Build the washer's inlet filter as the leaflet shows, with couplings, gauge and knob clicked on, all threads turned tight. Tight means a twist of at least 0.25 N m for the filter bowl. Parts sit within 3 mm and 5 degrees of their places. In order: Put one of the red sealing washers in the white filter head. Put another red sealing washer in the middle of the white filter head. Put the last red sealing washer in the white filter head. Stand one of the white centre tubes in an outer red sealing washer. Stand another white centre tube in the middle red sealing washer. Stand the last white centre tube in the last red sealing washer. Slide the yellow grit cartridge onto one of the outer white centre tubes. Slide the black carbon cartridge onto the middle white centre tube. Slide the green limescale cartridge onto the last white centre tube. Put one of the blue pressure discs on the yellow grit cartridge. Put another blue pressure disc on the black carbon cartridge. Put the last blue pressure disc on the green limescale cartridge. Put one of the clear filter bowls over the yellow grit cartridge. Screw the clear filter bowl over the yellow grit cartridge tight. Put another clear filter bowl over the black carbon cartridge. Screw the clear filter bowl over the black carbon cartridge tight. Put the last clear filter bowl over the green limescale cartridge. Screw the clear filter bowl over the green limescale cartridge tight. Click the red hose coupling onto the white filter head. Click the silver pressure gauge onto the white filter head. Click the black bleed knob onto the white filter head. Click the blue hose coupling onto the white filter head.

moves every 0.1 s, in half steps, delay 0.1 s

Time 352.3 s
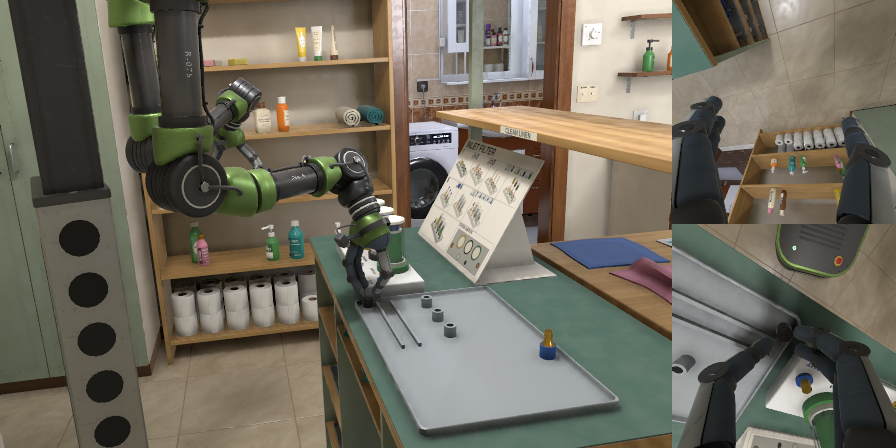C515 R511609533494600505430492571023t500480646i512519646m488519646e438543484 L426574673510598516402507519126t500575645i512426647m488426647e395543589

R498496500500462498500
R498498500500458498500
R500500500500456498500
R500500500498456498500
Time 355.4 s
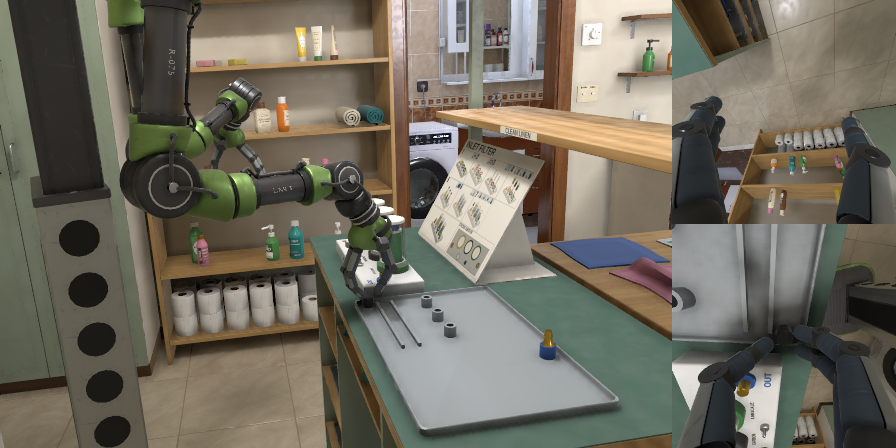C515 R511611534493600497406492466023t500480646i512519646m488519646e429541479 L426574673510598516402507519126t500575645i512426647m488426647e395543589

R500512500
R500512500
R500510500
hold
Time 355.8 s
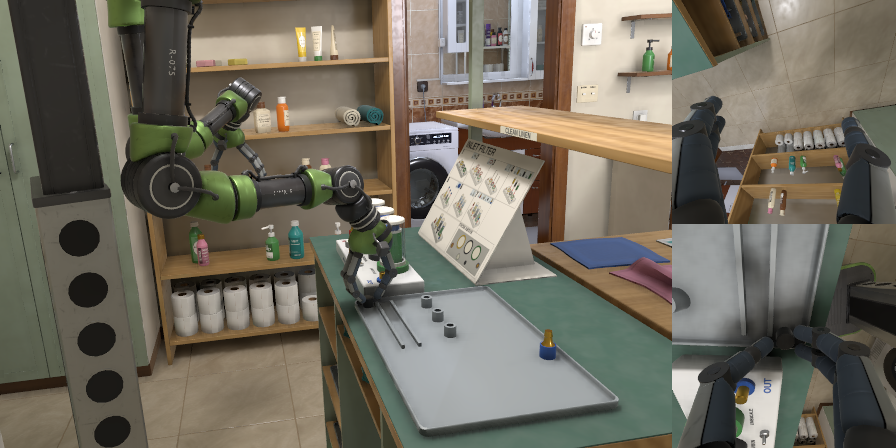C515 R511614534493600497406492466023t500480646i512519646m488519646e430542480 L426574673510598516402507519126t500575645i512426647m488426647e395543589

hold
hold
R498500498t500505500i500496501m500496501
hold
Rt500505500i500495500
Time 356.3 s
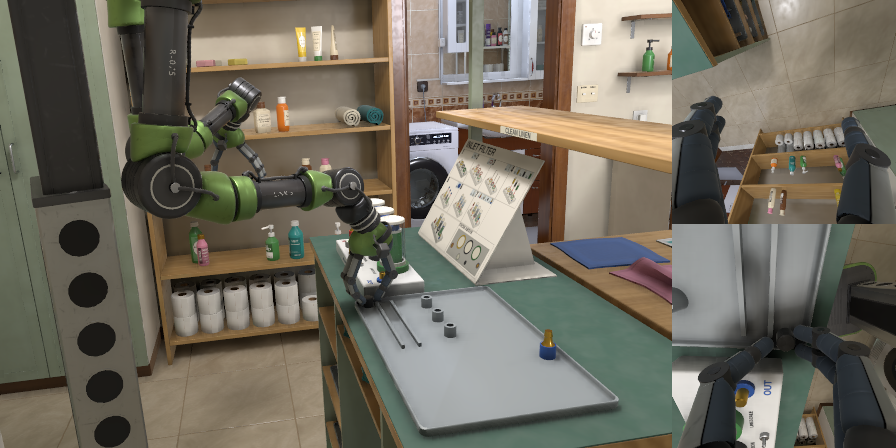C515 R511614534493600497406492466023t500480646i512519646m488519646e430542480 L425574672510598516402507519126t500575645i512426647m488426647e395543589

Rt500501500i500494500m500494500
Ri500494499m500494499
Ri500499499m500494499
Ri500500499m500494499
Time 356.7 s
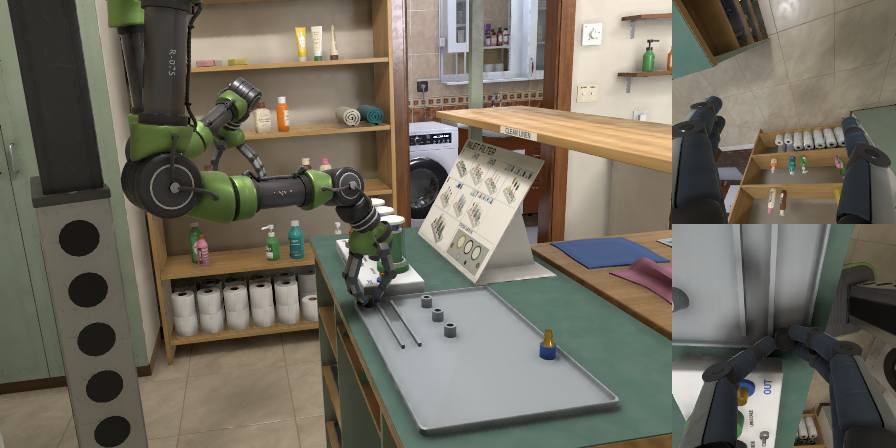C515 R511614534493600497406492466016t500482646i512514647m488515647e430542480 L425574673510598516402507519126t500575645i512426647m488426647e395543589

Rm500495500
Rt500503499i500499500m500499500
Rt500510496i500493498m500495498
Rt500517493i500488496m500490496
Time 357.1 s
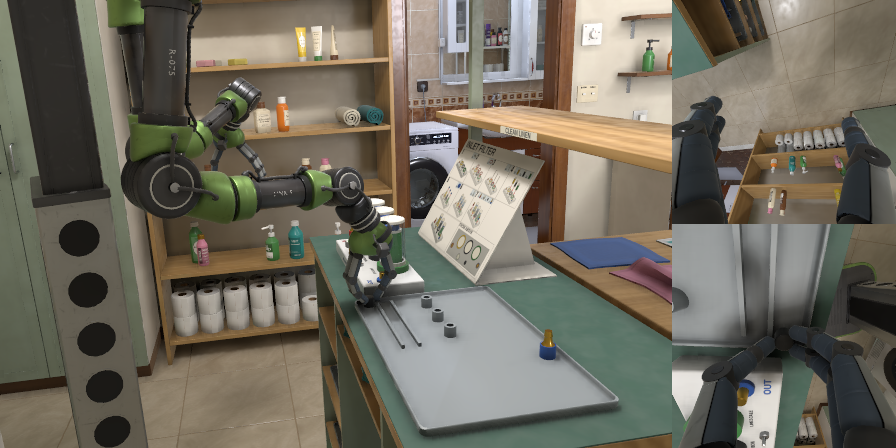C515 R511614534493600497406492466014t500482646i512514647m488512647e430542480 L425574672510598516402507519126t500575645i512426647m488426647e395543589

Rt500521490i500485494m500486494
R496498498t500520491
R496492498
R496486498
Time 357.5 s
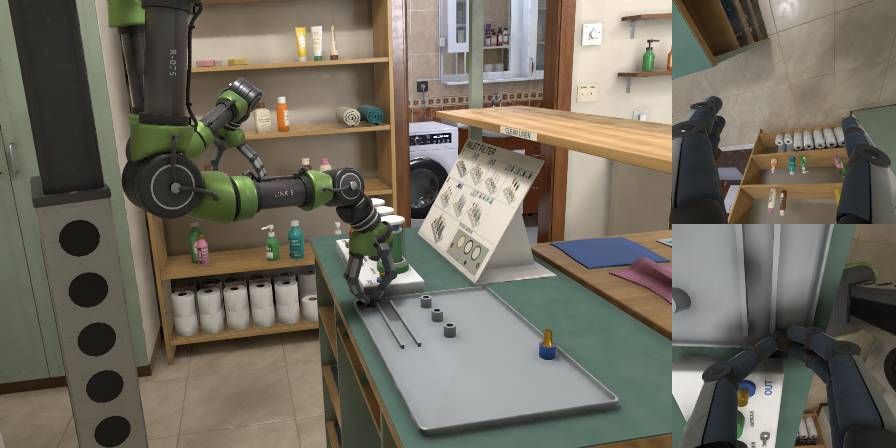C515 R511614534493600497406492466010t500484645i512512646m488511646e430542480 L426574673510598516402507519126t500575645i512426647m488426647e395543589

R498480498t500518492
R500482500
R500486500
hold
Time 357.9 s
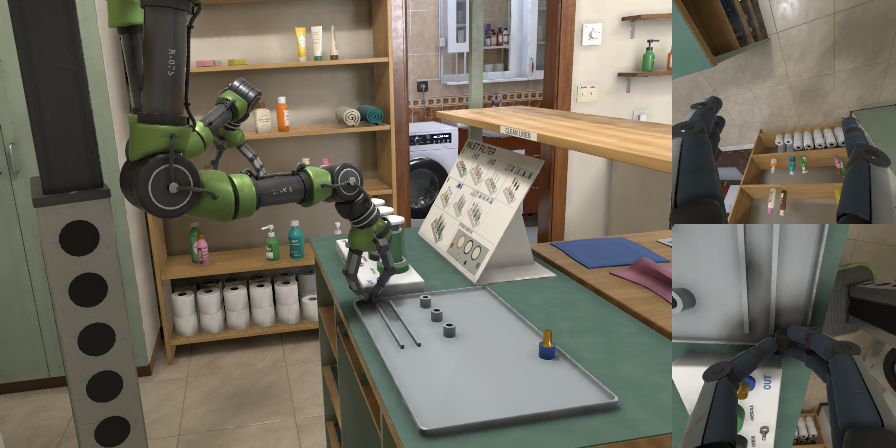C515 R511612534493600497406492466010t500485645i512512646m488511646e429541479 L425574672510598516402507519126t500575645i512426647m488426647e395543589

hold
hold
R498474500
R498444502
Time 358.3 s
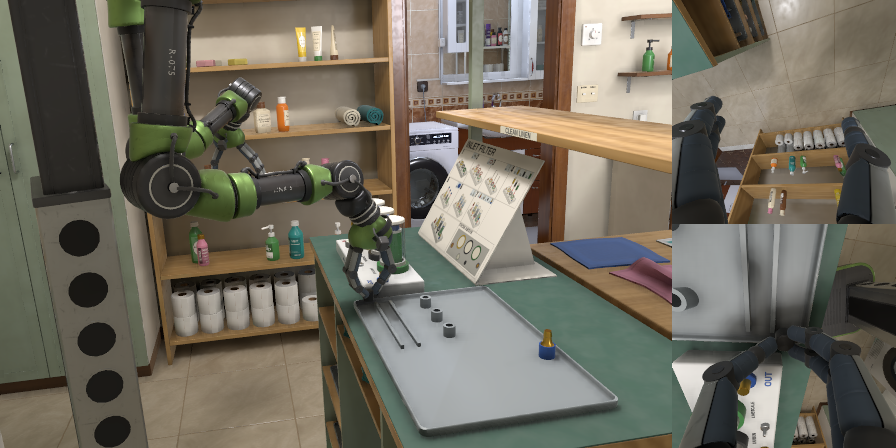C515 R511611534493600497406492466010t500485645i512512646m488511646e429541479 L426574673510598516402507519126t500575645i512426647m488426647e395543589

R497414514500502500500
R497396530500504500500
R495392552500506500500
R495398570500510500500
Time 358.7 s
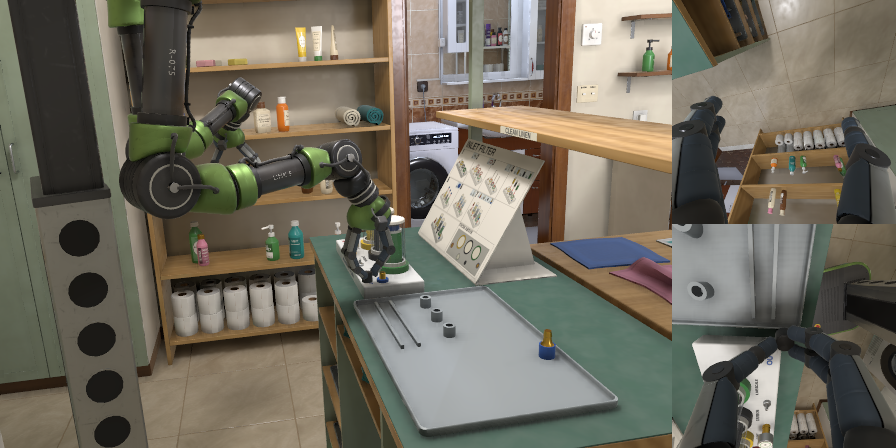C515 R511599536493600497406493467010t500485645i512512646m488511646e430541479 L425574672510598516402507519126t500575645i512426647m488426647e395543589

R496410588500512502500
R495420598500514502500
R494432608500516502500
R491442614500516500500
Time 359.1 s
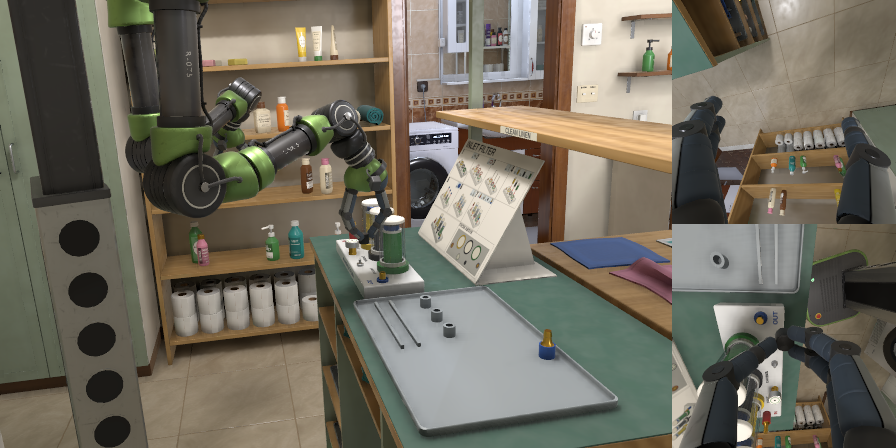C515 R511583550493600498404492473010t500485645i512512646m488511646e439543485 L426574672510598516402507519126t500575645i512426647m488426647e395543589

R491464618502516500500
R491490614502516500500
R494536586502512500500t500517493i500485493m500487494
R497578554500508500500
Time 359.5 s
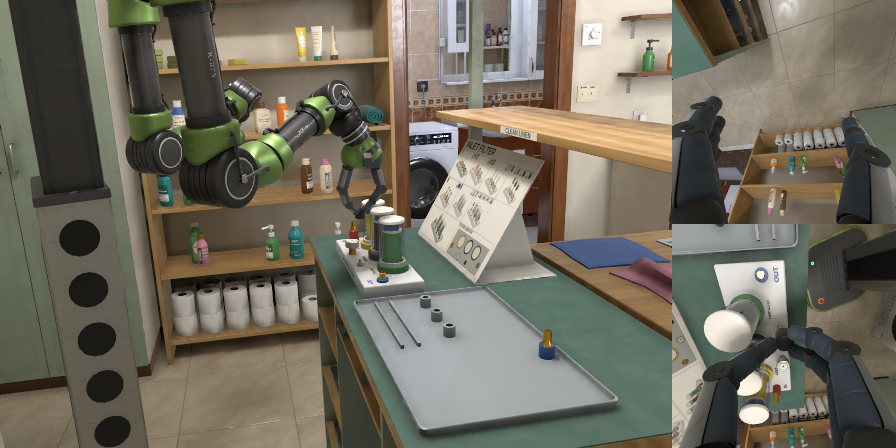C515 R509576569493600498402492482010t500485645i512512646m488511646e450543498 L426574673510598516402507519126t500575645i512426647m488426647e395543589

R498602524
R497604506
R498588498
R498568496
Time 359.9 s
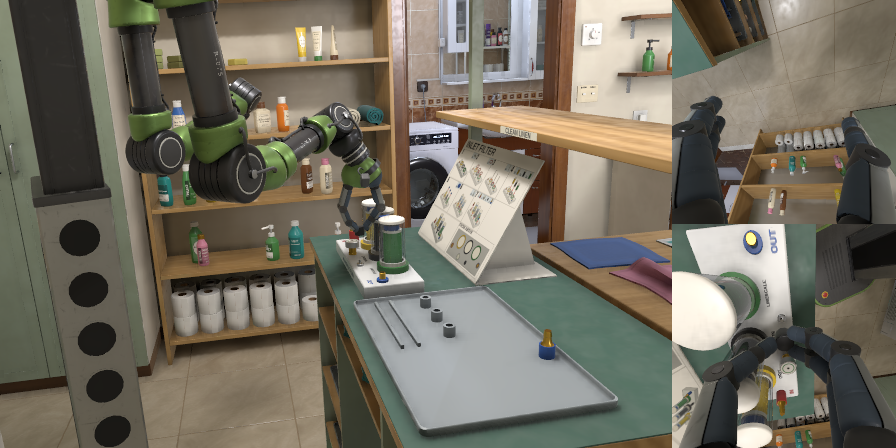C515 R509591577492600498401492485010t500485645i512512646m488511646e452543502 L425574673510598516402507519126t500575645i512426647m488426647e395543589

R498540498
hold
hold
hold
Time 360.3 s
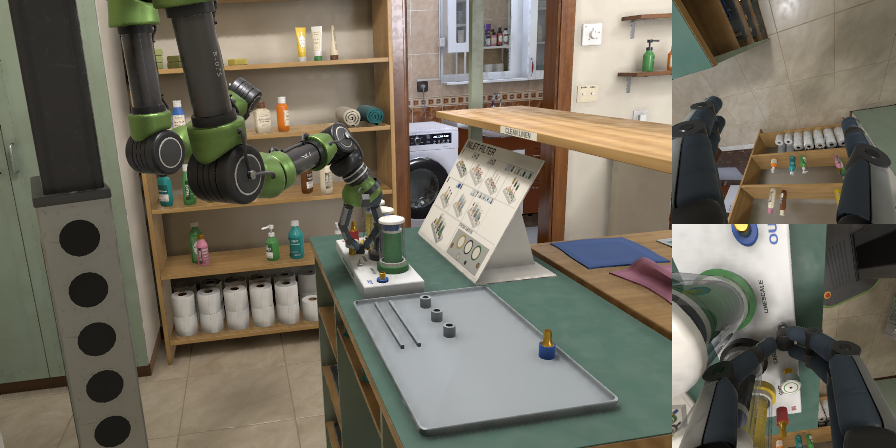C515 R509600577492600498401492485010t500485645i512512646m488511646e451543501 L425574673510598516402507519126t500575645i512426647m488426647e395543589

hold
R498502498502500500500
R498506498502500498500
R498510498
R498510498502500498500
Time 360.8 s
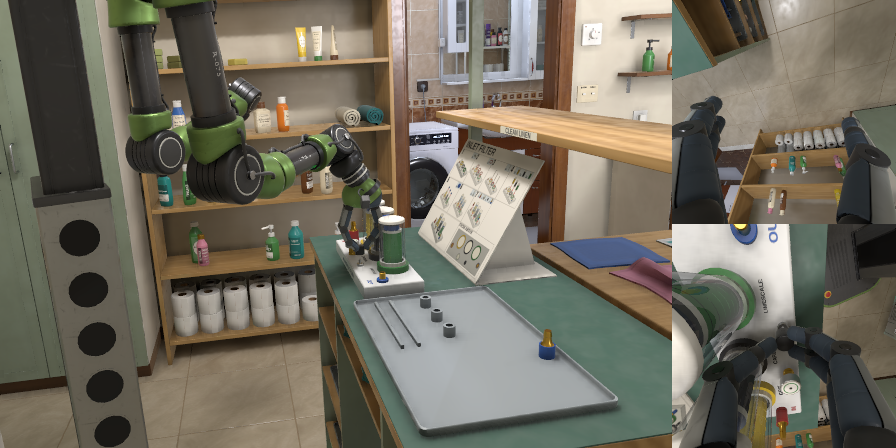C515 R509600577493600499401493485010t500485645i512512646m488511646e451543501 L425574673510598516402507519126t500575645i512426647m488426647e395543589

R496512498
R496512498502500498500
R498512498502500498500
R498512498
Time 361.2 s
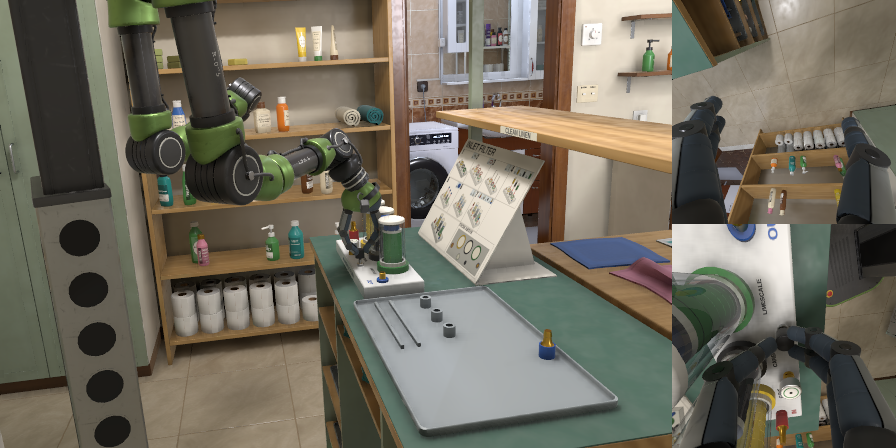C515 R509602577493600500401493485010t500485645i512512646m488511646e451543500 L425574673510598516402507519126t500575645i512426647m488426647e395543589

R498512498
R498512498
R498512498
R498512498
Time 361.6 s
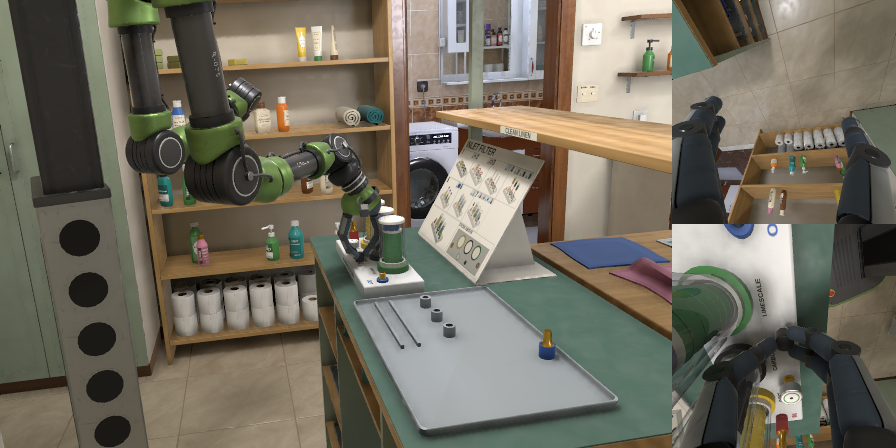C515 R509605577494600501401494485010t500485645i512512646m488511646e450543500 L425574673510598516402507519126t500575645i512426647m488426647e395543589

R498512498
R498514498
R498518498
R498520496
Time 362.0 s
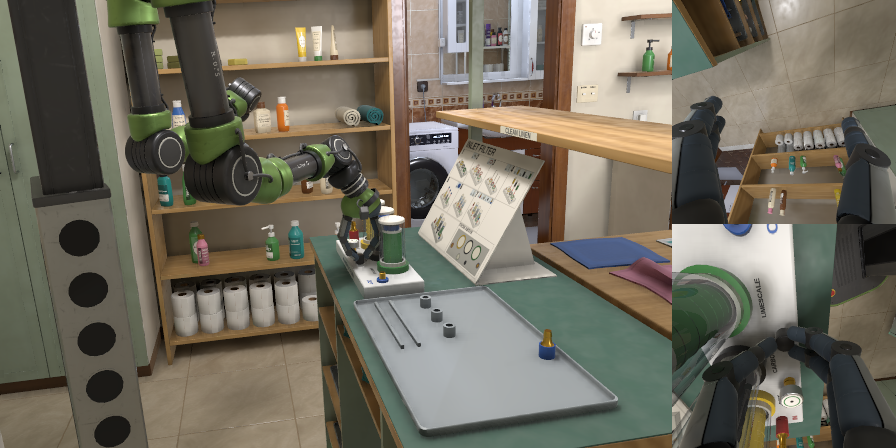C515 R509606577494600501401494485010t500485645i512512646m488511645e450543500 L425574672510598516402507519126t500575645i512426647m488426647e395543589

R498524496
R498526498t500518492i500487495m500488495
R498528498
R500500498500500500500
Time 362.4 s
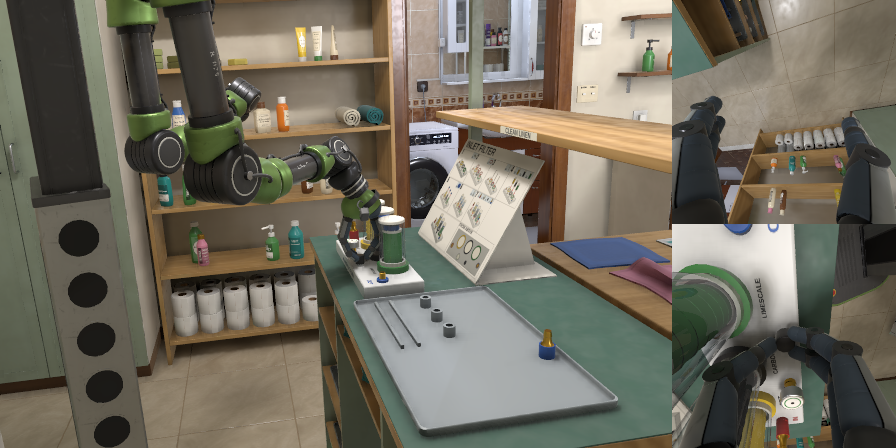C515 R509606577495600501401495485010t500485644i512513645m488511645e451543500 L425574672510598516402507519126t500575645i512426647m488426647e395543589

R498498498
hold
hold
hold
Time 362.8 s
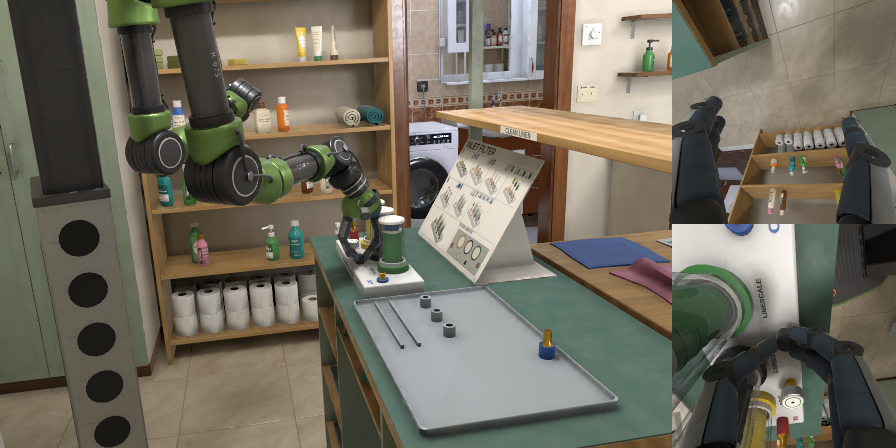C515 R509606577494600501401495485010t500486644i512513646m488512645e450543500 L426574673510598516402507519126t500575645i512426647m488426647e395544589

hold
R496500498
R496496498
R496494498
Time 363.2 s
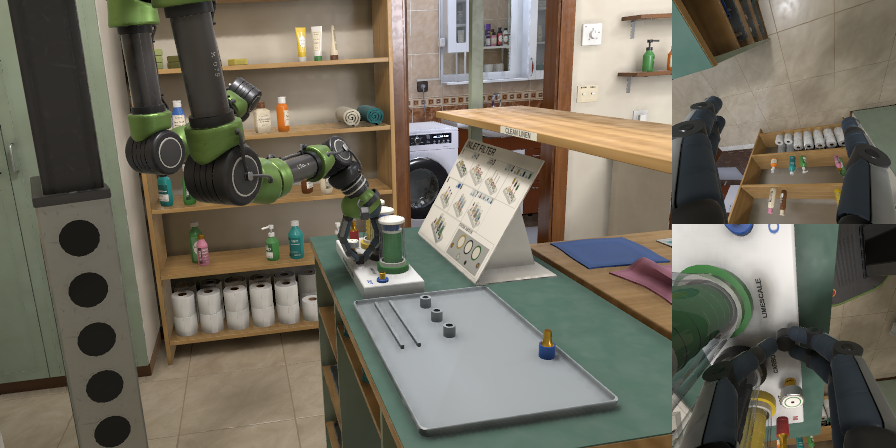C515 R509606577494600501401495485010t500486644i512513646m488512645e450543500 L425574672510598516402507519126t500575645i512426647m488426647e395543589

hold
R498494498
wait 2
R498494498t500509497i500493498m500493498
R498492498t500501500i500501500m500499500
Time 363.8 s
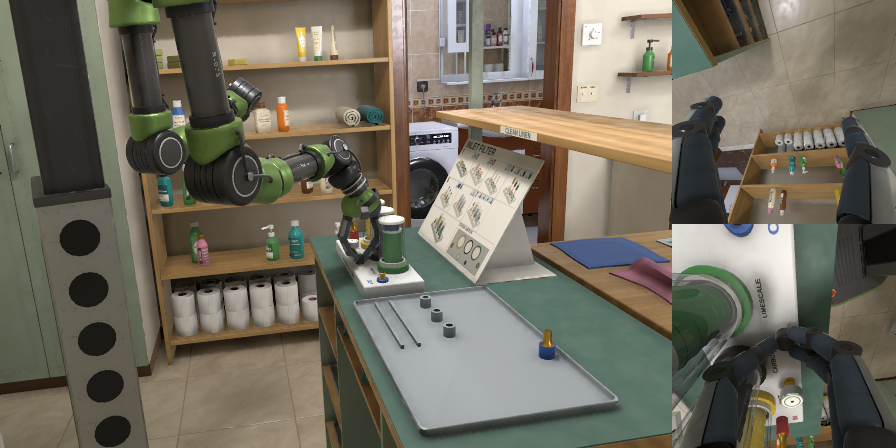C515 R509606577494600501401495485010t500485644i512512646m488512645e450543499 L426574673510598516402507519126t500575645i512426647m488426647e395543589

Rt500499500i500501500m500501500
R498488498t500498499i500503499m500503499
R498474498t500497499i500503499m500504499
R498456498t500492500i500508500m500509500
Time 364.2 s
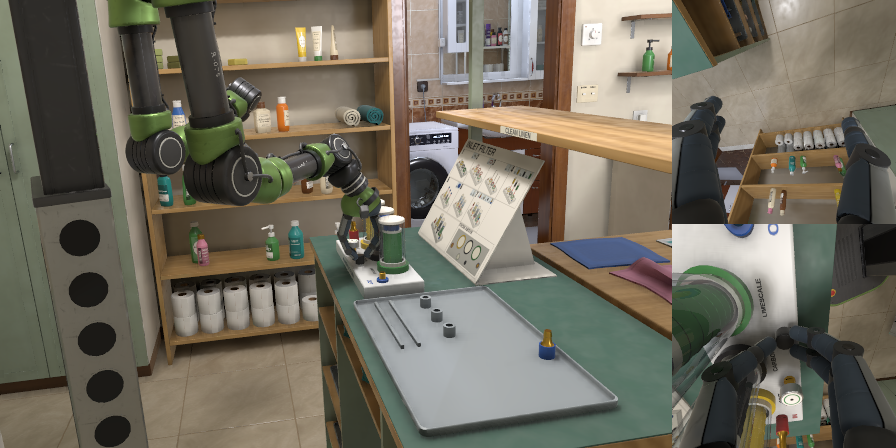C515 R509605577495600501401495485014t500483645i512515646m488513646e450543499 L425574673510598516402507519126t500575645i512426647m488426647e395543589

R498428498t500494501i500508501
R500404496500502502500t500495501m500507501
R505386488500504502500
R514380475500508500500i500502500
